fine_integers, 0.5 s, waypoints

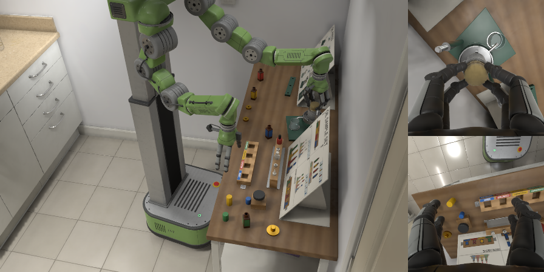R 413 -320 172, 0 0 -100, 0 100 0, 126, tips 18 -74 147, 18 74 147, -18 74 147, -18 -74 147. L 658 158 152, 0 0 -100, -92 40 0, 30, tips 19 22 147, 18 -24 147, -18 -22 146, -18 21 146. Base. Camera 875 -1453 1350, -34 67 -66, 91 40 -6
41315,-32021,17173,-3,-31398,-14,12610,1843,-7384,14667,1842,7366,14673,-1842,7366,14673,-1842,-7366,14673,65831,15782,15151,-17167,26302,-13,2981,1908,2203,14697,1842,-2378,14675,-1842,-2172,14602,-1842,2107,14597,0,0,0

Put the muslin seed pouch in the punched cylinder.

41323,-32019,17168,-3,-31397,-21,12610,1843,-7381,14669,1842,7362,14675,-1842,7362,14675,-1842,-7362,14675,65778,15746,14756,-17152,26306,-21,1662,1910,2210,14699,1842,-2387,14681,-1842,-2177,14605,-1842,2113,14600,7,-9,-1
